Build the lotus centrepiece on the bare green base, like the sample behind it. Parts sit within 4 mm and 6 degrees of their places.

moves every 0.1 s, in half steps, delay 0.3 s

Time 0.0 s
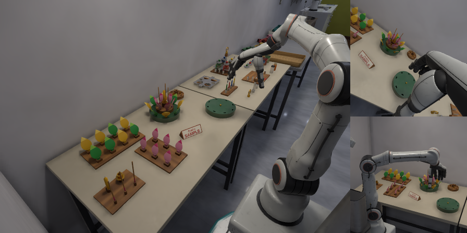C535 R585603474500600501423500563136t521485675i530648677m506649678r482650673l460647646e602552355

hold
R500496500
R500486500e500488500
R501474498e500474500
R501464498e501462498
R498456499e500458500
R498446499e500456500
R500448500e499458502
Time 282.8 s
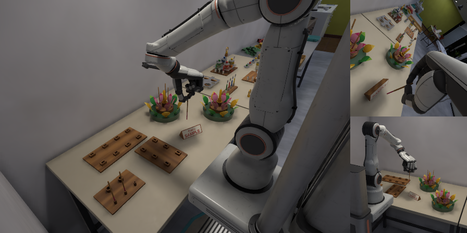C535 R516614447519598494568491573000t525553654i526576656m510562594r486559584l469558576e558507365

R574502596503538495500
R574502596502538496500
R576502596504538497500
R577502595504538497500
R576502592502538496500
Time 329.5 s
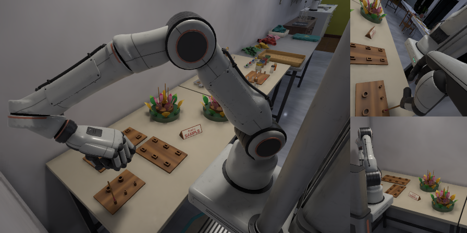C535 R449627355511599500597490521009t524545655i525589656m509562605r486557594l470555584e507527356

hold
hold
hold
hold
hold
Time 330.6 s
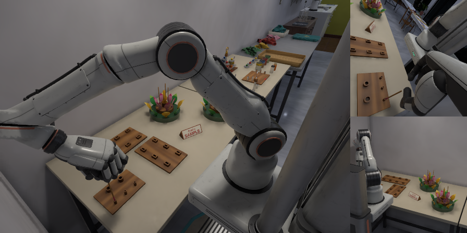C535 R445631350509600499598491520009t524545655i525589656m509562605r486557594l470555584e502532354

R496534495506502501500
R496548495506500501500
R499550497
R502544501
R504534502
R502518501
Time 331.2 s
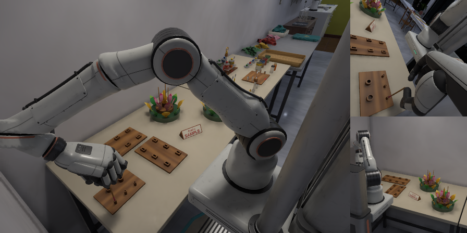C535 R444637350510600502598490519009t524545655i525589656m509562605r486557594l470555584e499535352

R502504501
hold
Rt500503500i500497500
Rt500505500i500495500
hold
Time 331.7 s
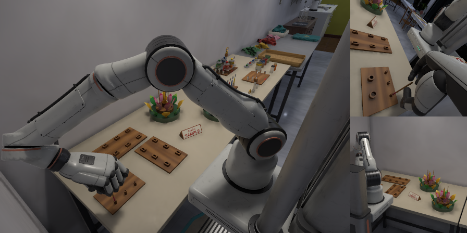C535 R443645350509600502598490519009t524545655i525589656m509562605r486557594l470555584e497538352

Rt500503500i500495500
Rt500502500i501495500
Rt500502500i501495500
Rt500503500i501495500
Rt500503500i500495500
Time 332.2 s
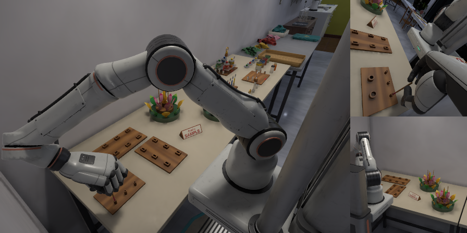C535 R443645350509600502598491519002t524549655i525585657m509562605r486557594l470555584e497537352

Rt500504500i500495500
Rt500504500i500495500
Rt500499500i500499500
Rt501501499i501498498m499500499r500500499l500500499
Rt501502498i501497497m500500496r500500496l501501497
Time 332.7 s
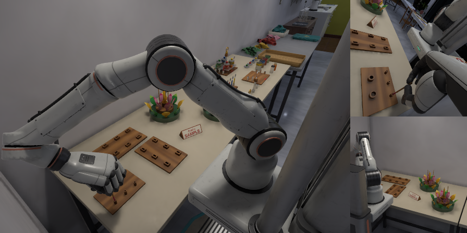C535 R443645350509600502598491519000t524553655i526577657m509562605r486557594l470555584e497537352

Rt501504498m500500495l501501496
Ri500497499m500500495r500500496l501501496
Rt500503499m500500495r500500496l500501497
R503498504498500499500m500500496r500500496l500501497
R502496505496500500500m500500496r500501496l500501497
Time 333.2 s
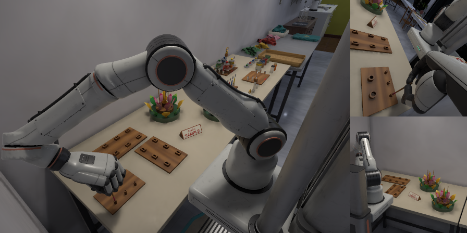C535 R443645350509600502598491519000t525554654i527576656m509562602r486557591l470556581e497537352

R502492505496500500500
R503488504
R503484504m500501499r499502498
R502482501
R502486501
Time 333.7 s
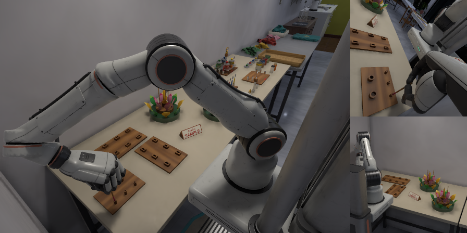C535 R443645350510600500598491519000t524554654i526576657m509562595r486558585l470558577e497537353

hold
hold
hold
R502482501
R504468505
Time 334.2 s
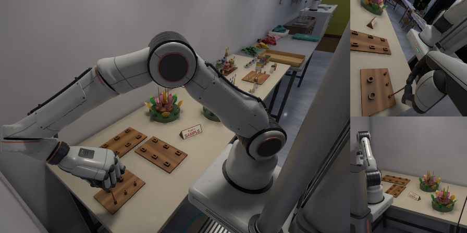C535 R443642351510600499598491519000t524554654i526576657m509563594r485559584l469558576e498536353

R518462521498504499500
R537470542498508499500
R552476568500510500500
R566482585500514500500
R575486594501516498500
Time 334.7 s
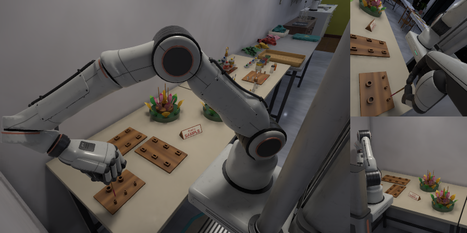C535 R445636354510600499598491518000t524554654i526576657m509563594r485559584l469558576e500533354

R577488597501516498500
R577488599501516498500
R578488600502516496500
R580488601502516496500
R578488600502516496500
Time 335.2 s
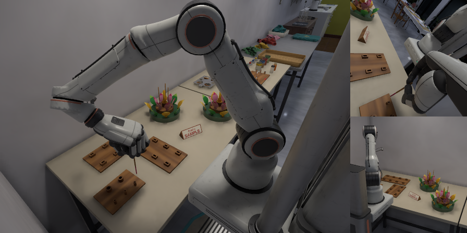C535 R463632377508600497600492505000t524554654i526576657m509563594r485559584l469558576e514522365

R578488600502516496500
R579490603502514496500
R580490601501514498500
R579488603502516496500
R578488600502516496500
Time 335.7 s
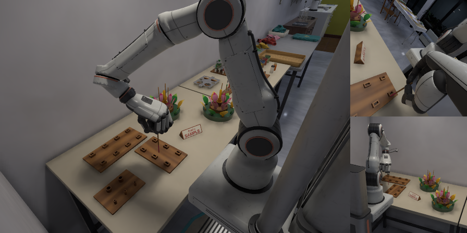C535 R483629404509600495599491490000t524554654i526576657m509563594r485559584l469558576e527516374

R577490602502516496500
R577490602502516496500
R577488602502516496500
R578488600504514497500
R577490599504514497500
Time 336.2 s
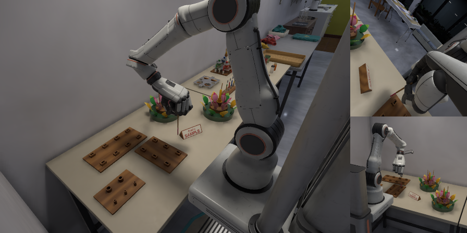C535 R504626431508599493596490475000t524554654i526576657m509563594r485559584l469558576e535514383

R578490600502516496500
R579490603501516498500
R577490602503516499500
R577488599504516497500
R577488599502514496500
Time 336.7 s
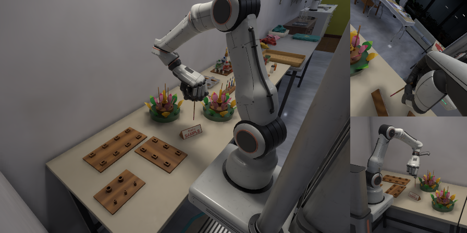C535 R524623458508599491592489461000t524554654i526576657m509563594r485559584l469558576e539517395

R575490598501514498500
R574492596503514499500
R571494592503514499500
R565498582503512499500
R557504573503510499500
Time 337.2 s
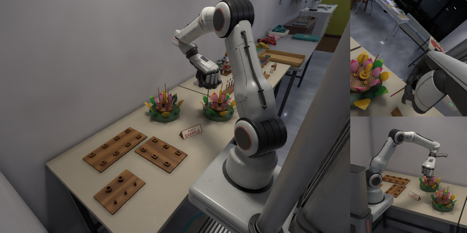C535 R544620485507599489585489448000t524554654i526576657m509563594r485559584l469558576e543525412

R537514546504506497500
R517522523504504497500
R503516506
hold
hold
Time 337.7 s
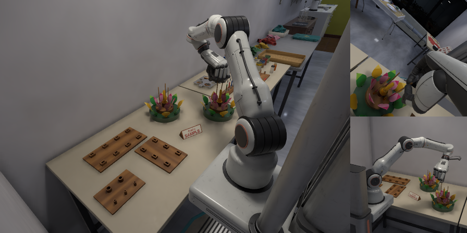C535 R559623504506599489579488440000t524554654i526576657m509563594r485559584l469558576e548539429

hold
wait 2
R500498496
hold
R500496496
hold
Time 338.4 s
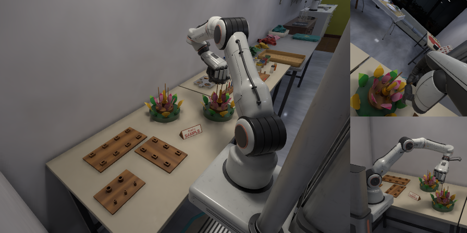C535 R559624504507599490579488440000t524554654i526576657m509563594r485559584l469558576e548539429

hold
hold
R501500498
R502504496
R502506496
R502504496
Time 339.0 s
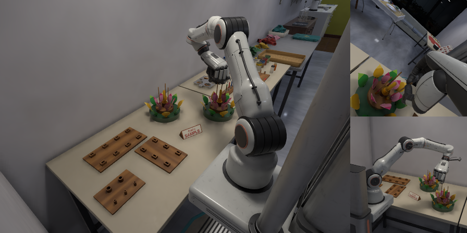C535 R558623504507599490579489440000t524554654i526576657m509563594r485559584l469558576e548539428

R501504498502500501500
R501506498
R502506496
R500508496
R500508496
